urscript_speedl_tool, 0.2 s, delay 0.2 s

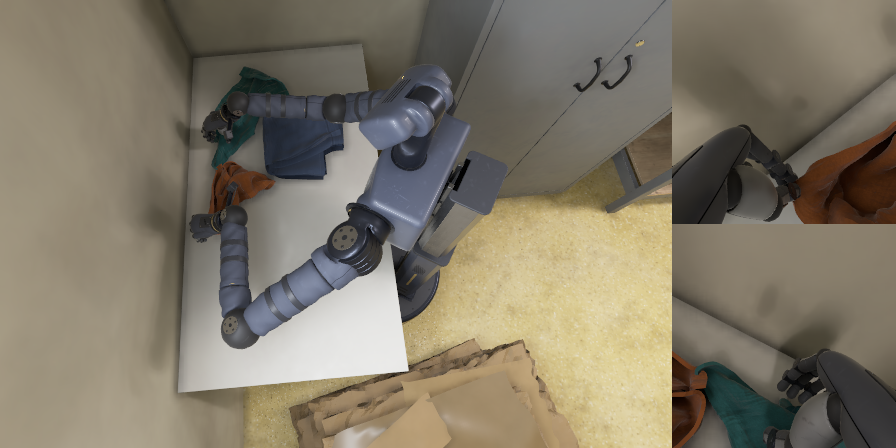R -443 1170 737, -6 100 -3, -99 -6 10, 41, tips 15 19 124, 21 75 125, 4 75 125, -13 75 122, -28 77 109. L -440 1148 393, -18 98 6, 98 18 -3, 0, tips 19 -38 124, 21 -52 126, 8 -52 126, -12 -47 122, -28 -49 109. Base. Camera 2025, -2 94 33, 100 2 0

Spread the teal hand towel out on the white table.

speedl(in_tool([0.015, -0.002, 0.002, 0.04, 0.01, 0.01]), a=5) # right
rq_move(135) # right
set_thumb([0.000, 0.000, 0.000]) # right
set_index([0.000, 0.000, 0.000]) # right
set_middle([0.000, 0.000, 0.000]) # right
set_ring([0.000, 0.000, 0.000]) # right
set_little([0.000, 0.000, 0.000]) # right
speedl(in_tool([0.000, 0.000, 0.000, 0.00, 0.00, 0.00]), a=5) # left
rq_move(255) # left
set_thumb([0.000, 0.000, 0.000]) # left
set_index([0.000, 0.000, 0.000]) # left
set_middle([0.000, 0.000, 0.000]) # left
set_ring([0.000, 0.000, 0.000]) # left
set_little([0.000, 0.000, 0.000]) # left
set_base([0.000, 0.000, 0.00])
